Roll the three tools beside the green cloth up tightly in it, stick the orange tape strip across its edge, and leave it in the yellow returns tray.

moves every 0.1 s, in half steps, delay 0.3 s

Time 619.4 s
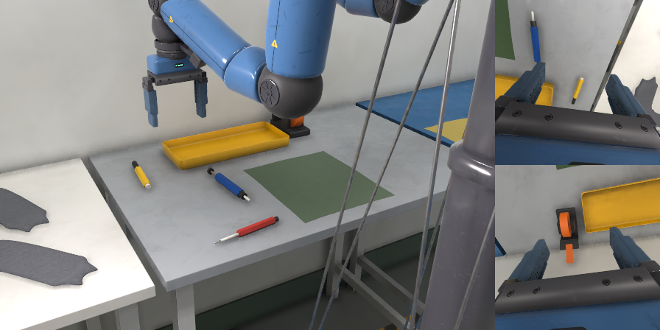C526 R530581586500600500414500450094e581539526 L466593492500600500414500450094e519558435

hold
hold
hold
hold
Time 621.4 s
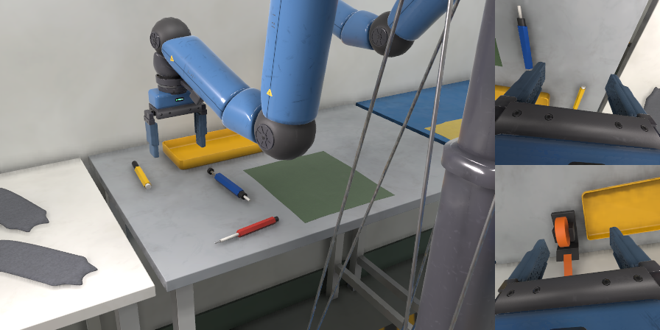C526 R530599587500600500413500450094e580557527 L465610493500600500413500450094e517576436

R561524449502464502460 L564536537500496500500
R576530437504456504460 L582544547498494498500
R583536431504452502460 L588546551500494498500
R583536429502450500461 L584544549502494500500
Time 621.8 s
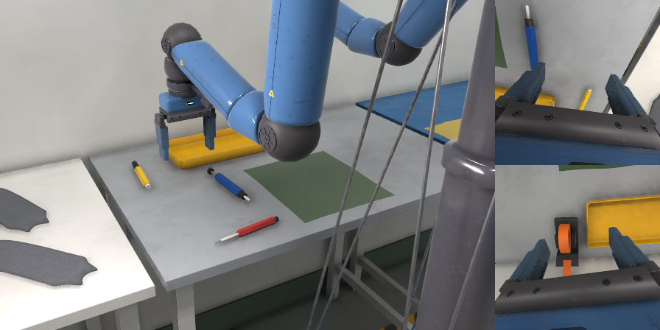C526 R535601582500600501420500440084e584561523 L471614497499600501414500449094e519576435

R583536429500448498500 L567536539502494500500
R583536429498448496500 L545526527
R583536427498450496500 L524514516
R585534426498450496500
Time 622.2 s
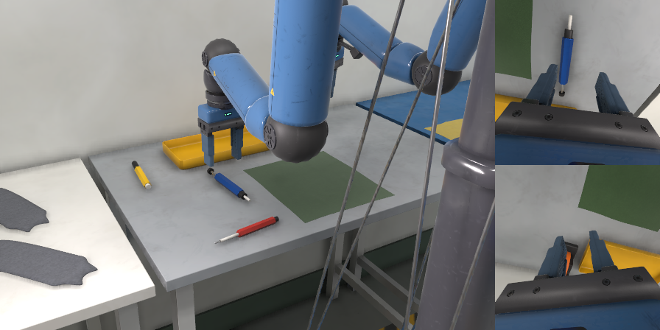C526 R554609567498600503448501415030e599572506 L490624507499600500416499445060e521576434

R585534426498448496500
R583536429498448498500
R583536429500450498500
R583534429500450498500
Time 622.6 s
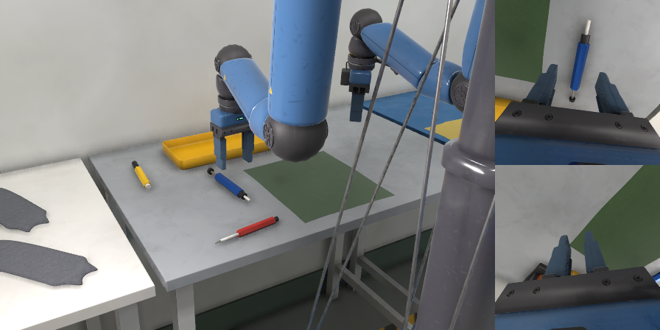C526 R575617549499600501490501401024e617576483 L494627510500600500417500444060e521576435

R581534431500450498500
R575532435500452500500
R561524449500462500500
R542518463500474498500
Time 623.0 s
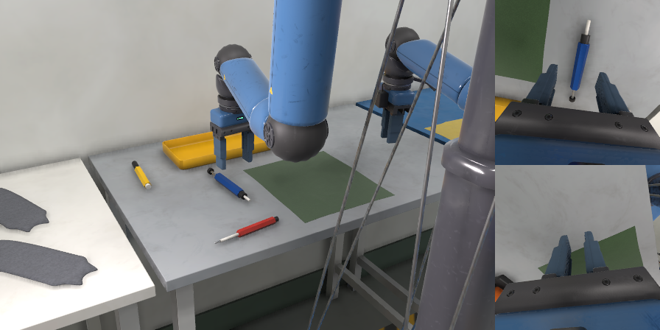C526 R591624535500600500524500403024e625574466 L494627510500600500417500444060e521576435

R520510482
R506502495500496500500
hold
hold
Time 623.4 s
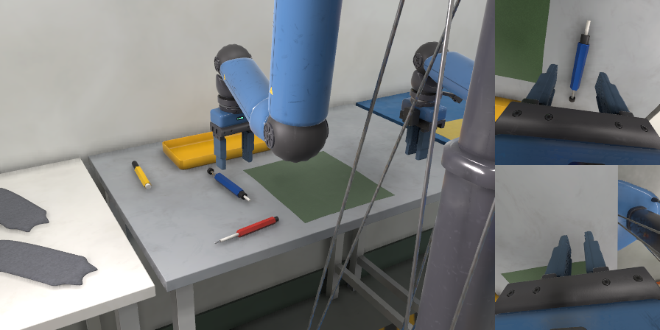C526 R603629525500600500547500412024e627569450 L494627510500600501417500444060e521576435

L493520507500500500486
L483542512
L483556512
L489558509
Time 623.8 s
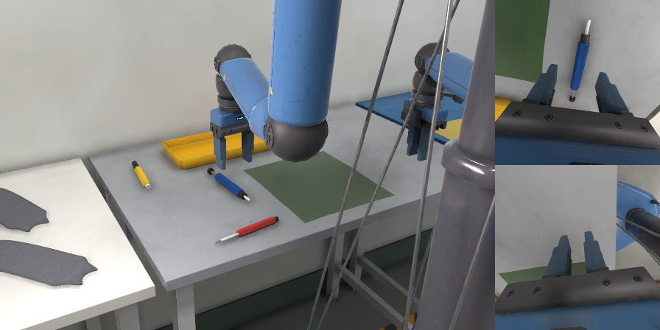C526 R603629525500600500548500412024e627568449 L494627510500600501417500444060e521576435

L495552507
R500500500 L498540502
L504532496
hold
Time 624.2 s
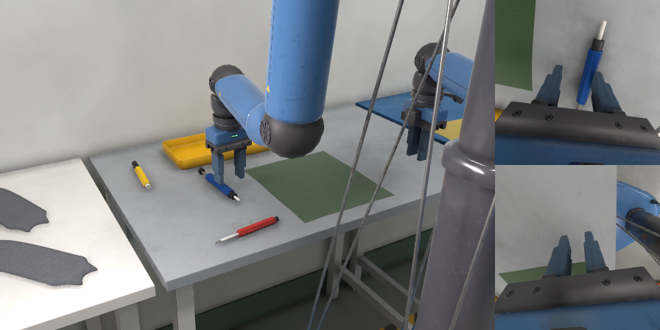C526 R603629525500600500548500412024e627569449 L491640513500600500417500444046e520576438

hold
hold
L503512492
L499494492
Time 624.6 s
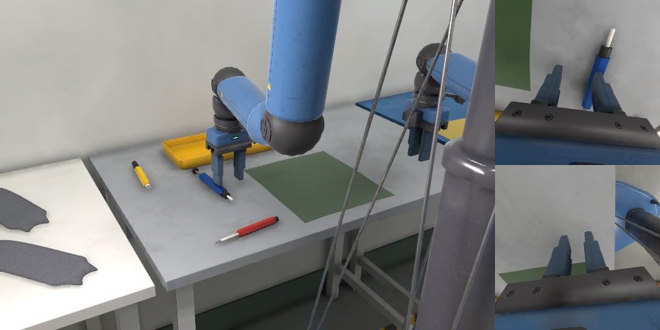C526 R604629525499600500548500412024e627568449 L490640514497600500417497444047e519576440

L474480497
L450474501502498496500
L456496503
L474524503
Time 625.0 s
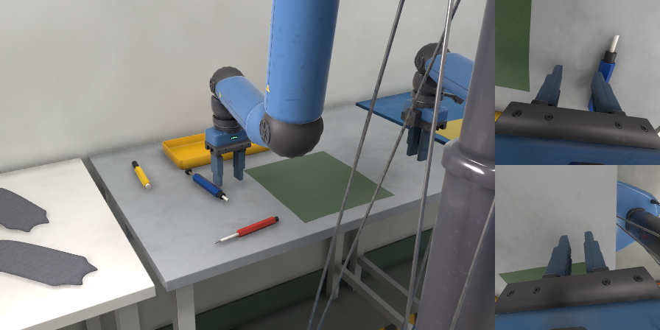C526 R603629525500600500548500412024e627569449 L490639513499600499417499444046e520576439

L488536501
L496532500
L502532496
hold
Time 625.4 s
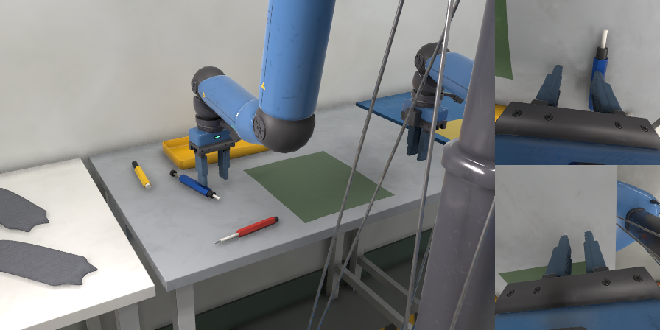C526 R603629525500600500548500412024e627569449 L481640513500600500418500443046e517575442

L504532496502500496500
hold
L503528494
L503510494
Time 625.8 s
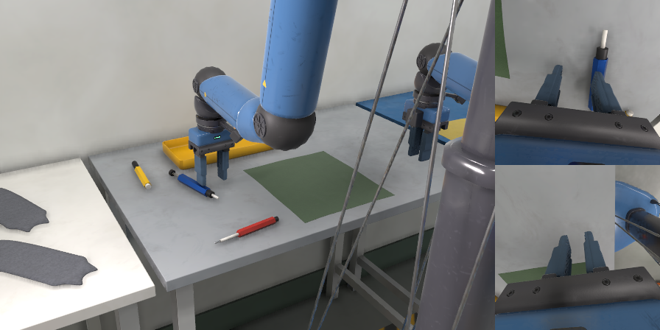C526 R604629525499600500548500412024e627568449 L481640514498600499418497443046e516575443

L497492494503496494500
L468478497504484496500
L443474498504472498500
L452498499502474500500
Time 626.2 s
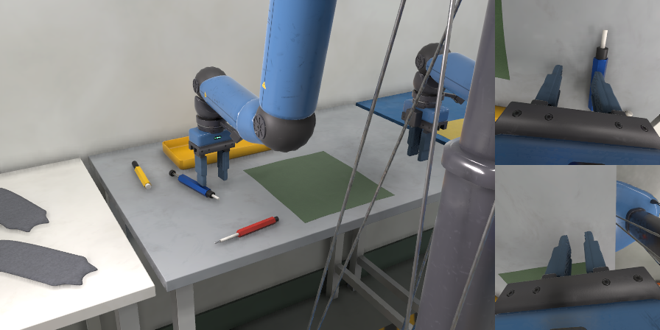C526 R604629525500600500548500412024e627569449 L481640513499600499418498443046e517575443

L472524499500484500500
L486534500
L496534500
L500520500
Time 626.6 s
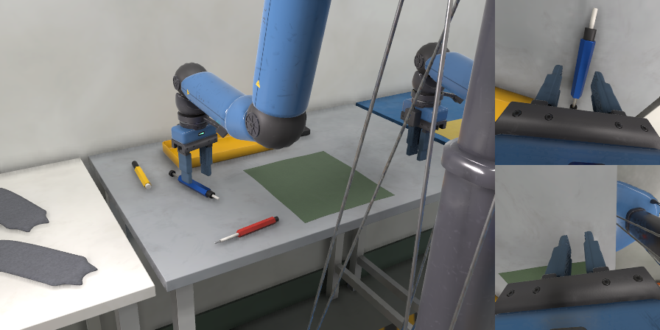C526 R603629525500600500548500412024e627569449 L471638513500600500428500430046e514575445

L500506500
hold
hold
hold
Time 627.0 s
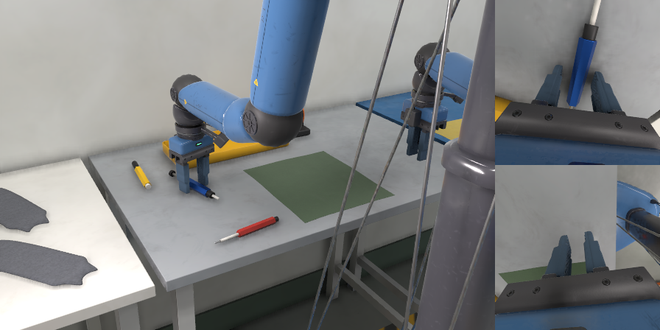C526 R603629525500600500548500412024e627569449 L470644513500600500429500429046e513574446

hold
L500500500500500500460
L500500500500500500460
L500500500500500500460
L500500500500500500460
L500498500500500500471
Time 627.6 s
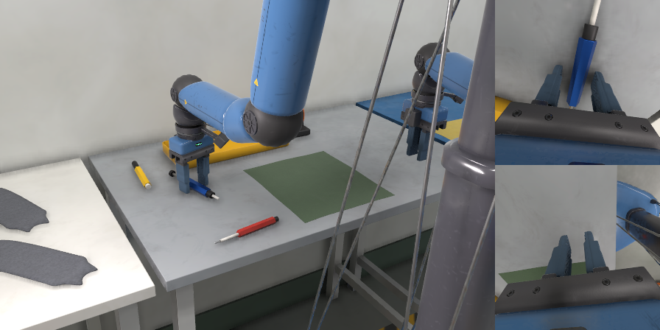C526 R603629525500600500548500412024e627569449 L470644513500600500429500429046e513574446

hold
hold
hold
L500476500
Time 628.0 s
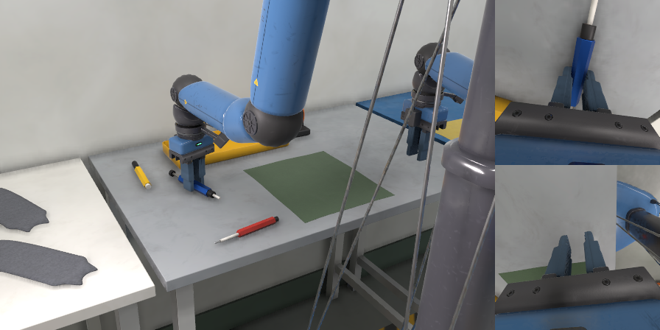C526 R603629525500600500548500412024e627569449 L470644513500600500429500429021e513574446

L504450500500502500500
L526444503500518500500
L551452507500536500500
L567472509500550500500
L579492509500558500500
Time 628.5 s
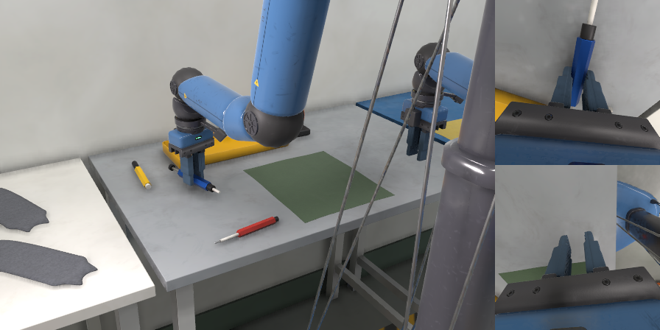C526 R603629525500600500548500412024e627569449 L470638513500600500429500430021e513575445

L584502511500560498500
L584502511500562498500
L584502511500562500500
L584500511500562500500
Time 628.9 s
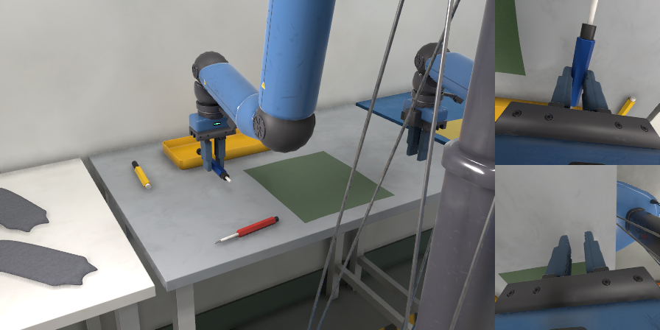C526 R603629525500600500548500412024e627569449 L484632515499600500409500459021e518576442

L584502511500562498500
L584502511500562498500
L584502511500562500500
L584500511500560500500
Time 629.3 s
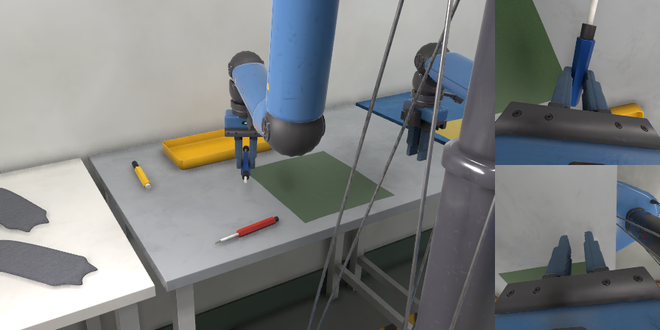C526 R603629525500600500548500412024e627569449 L503632518499600500400499506021e521576439

L584500511500560498500
L584500511500562498500
L580504511500560500500
L572510510500554500500
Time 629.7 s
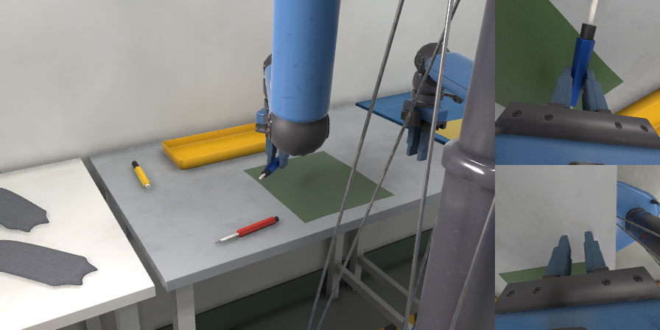C526 R603629525500600500548500412024e627569449 L522632520499600500414499551021e523576440

L551526507500536498500
L527540505500518498500
L508542503
L500536500
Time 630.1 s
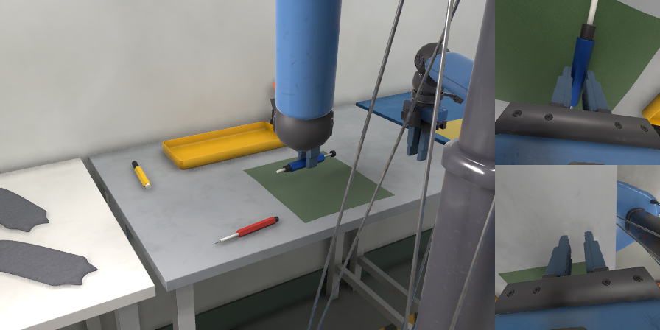C526 R603629525500600500548500412024e627569449 L539634523499600500445500584021e525575444

L498522498
hold
hold
hold
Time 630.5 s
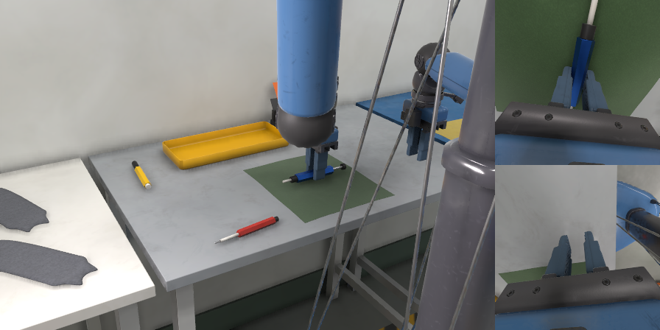C526 R603629525500600500548500412024e627569449 L543643523500600500452500588021e526575446

hold
L500500500500500500510
L500500500500500500509
hold
hold
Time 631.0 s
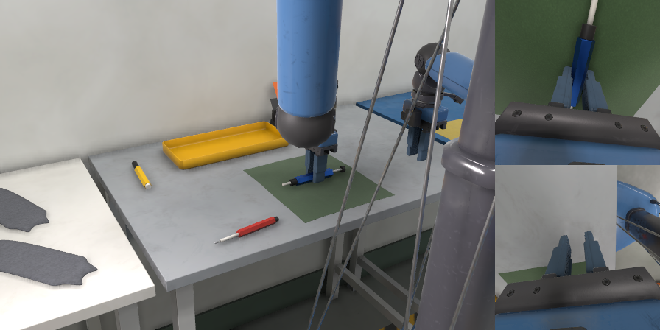C526 R603629525500600500548500412024e627569449 L543643523500600500452500588021e526575446

hold
hold
L500494500
L500472500
L498450496
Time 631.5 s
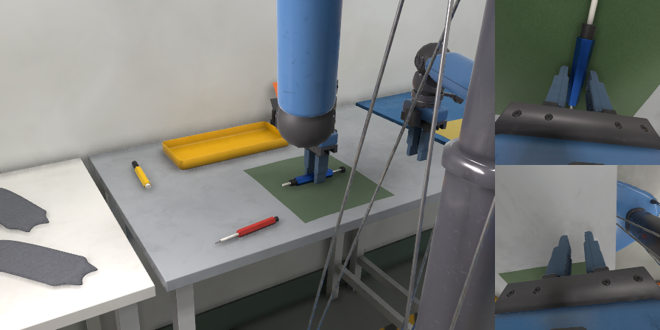C526 R603629525500600500548500412024e627569449 L543643523500600500452500588030e526575446

L483442478
L467448451500498500500
L450466425500494500500
L435486404500494500500
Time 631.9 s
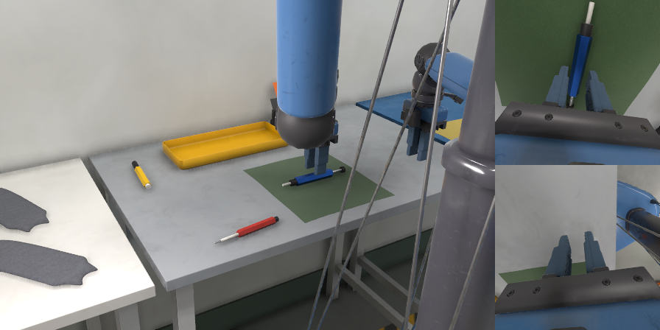C526 R603629525500600500548500412024e627569449 L542636523500600500452500588030e526575445

L428494397500494500500
L428494397500494500500
L428494397498492502500
L430494397498492502500
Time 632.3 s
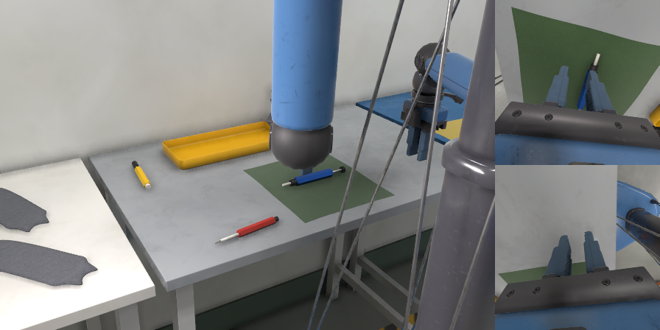C526 R603629525500600500548500412024e627569449 L528629502501600501448500586030e522576422

L431494399500494500500
L433496405500494500500
L447496423
L464498446498496502500
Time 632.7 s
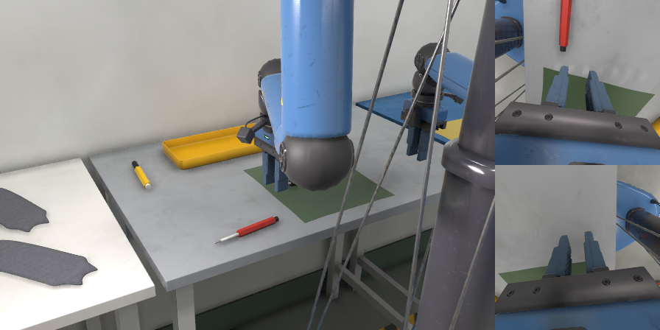C526 R603629525500600500548500412024e627569449 L515628482501600501444500583030e526573406

L481500472
hold
L498500500
hold
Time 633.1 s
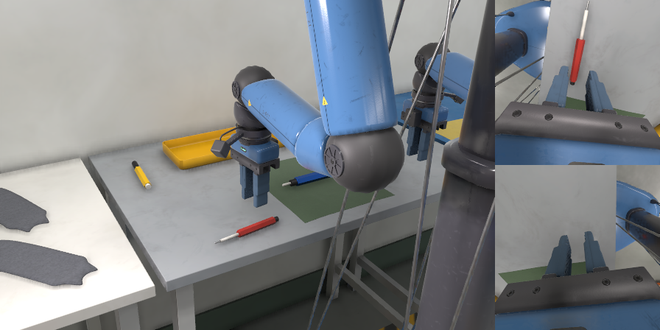C526 R603629525500600500548500412024e627569449 L505627467501600501441500581030e539568396

L500504500500500500517
L504522502
L507542505
L507554507
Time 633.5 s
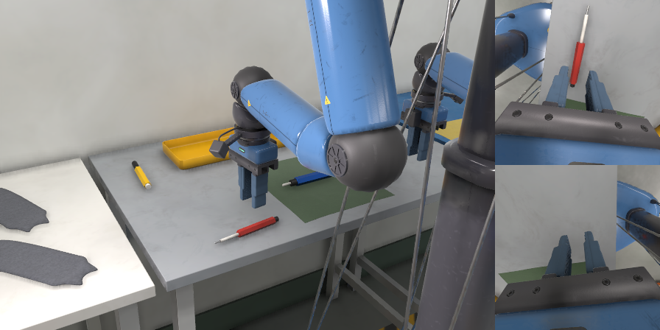C526 R603629525500600500548500412024e627569449 L505627467500600500441500581030e540568396

L505556506
L502550502
L502538500
L502520500
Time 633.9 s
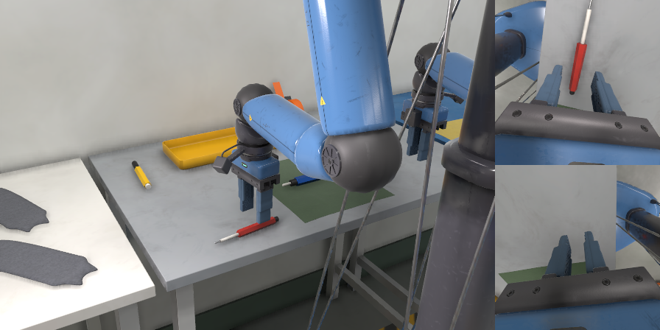C526 R603629525500600500548500412024e627569449 L506637468500600500441500581047e539568396

L500506500
hold
hold
L500498500500500500460
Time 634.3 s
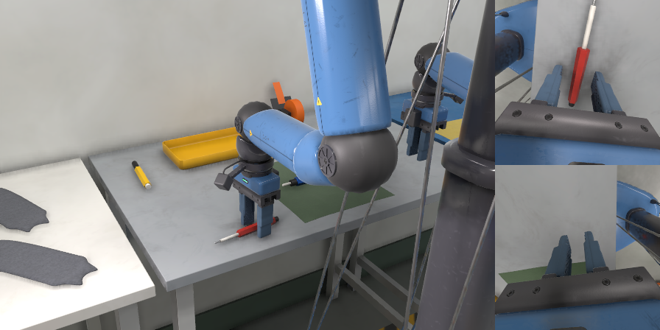C526 R603629525500600500548500412024e627569449 L506644468500600500441500581047e538569397

L500498500500500500460
L500500500500500500460
L500500500500500500462
hold
hold
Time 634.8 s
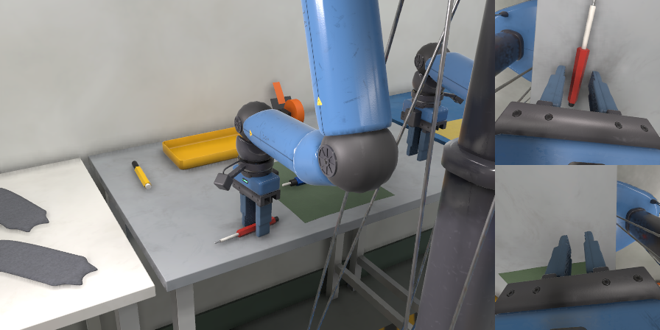C526 R603629525500600500548500412024e627569449 L506644468500600500441500581031e538569397

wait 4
L500474500
L504448504
L526444521500502500500
L553454543500504500500
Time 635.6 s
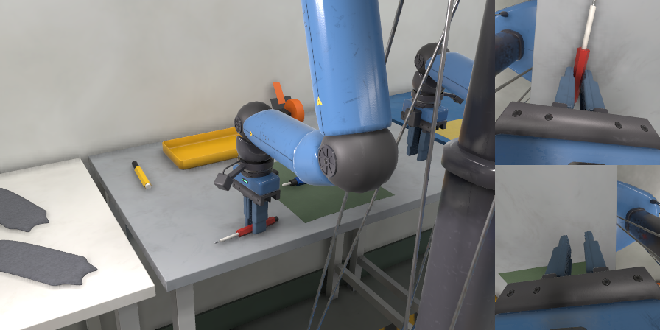C526 R603629525500600500548500412024e627569449 L506644468500600500441500581015e538569397

L575474560500506500500
L588494571500506498500
L595504576500508498500
L597504578500508498500
